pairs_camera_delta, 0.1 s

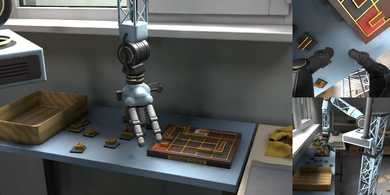R -33 113 1356, 3 94 34, 37 31 -88, 32, tips 0 -29 176, 30 124 157, 0 27 178, -30 125 157. Camera 624, -3 -94 -33

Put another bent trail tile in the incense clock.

position x=-38 y=+2 z=+16 rotation rx=+0.4 ry=+0.4 rz=+0.4 grip=-1 thumb thumb_x=+0 thumb_y=+0 thumb_z=+0 index index_x=+0 index_y=+0 index_z=+0 middle middle_x=+0 middle_y=-1 middle_z=+0 ring ring_x=+0 ring_y=+0 ring_z=+0
